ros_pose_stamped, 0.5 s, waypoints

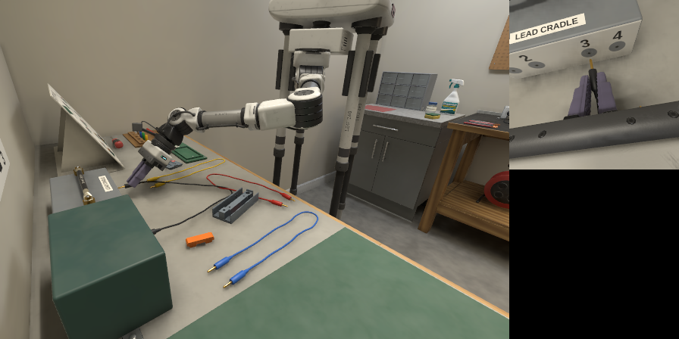R 852 -280 45, 67 -26 -69, -36 -93 0, 11. Base. Camera 1231 335 372, -80 -45 -40, -51 86 3
pose: {position: {x: 0.8525, y: -0.2802, z: 0.0454}, orientation: {x: 0.905, y: -0.167, z: 0.385, w: 0.071}}
gripper: {position: 0.0107}
base: {forward: 0.0000, left: 0.0000, turn_left: 0.000}

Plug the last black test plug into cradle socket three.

pose: {position: {x: 0.8671, y: -0.2850, z: 0.0454}, orientation: {x: 0.905, y: -0.167, z: 0.385, w: 0.071}}
gripper: {position: 0.0000}
